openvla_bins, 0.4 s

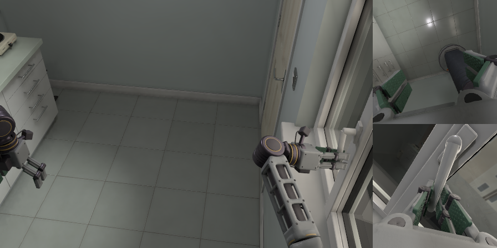R 456 105 1117, 97 10 22, 18 30 -94, 16. L -491 167 1120, 0 75 66, 99 9 -11, 112. Camera 2303, 0 -75 -66

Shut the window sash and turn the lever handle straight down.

131 118 146 184 133 123 1 128 128 128 128 128 128 255
